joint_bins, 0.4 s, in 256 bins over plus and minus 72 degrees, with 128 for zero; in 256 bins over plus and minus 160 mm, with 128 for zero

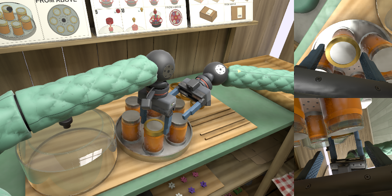R joints 80 52 -78 119 -46 43 -53, 641 -16 165, -16 91 -37, -99 -17 0, 92. L joints 97 39 -87 120 99 -94 -161, 628 69 130, -1 1 -100, 89 46 0, 79. Torso joints 497. Base. Camera 191 332 559, 75 -39 -54, -45 -89 3

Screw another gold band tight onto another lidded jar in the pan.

129 128 128 126 128 131 128 215 129 128 129 128 129 128 130 192 128 128 128 128
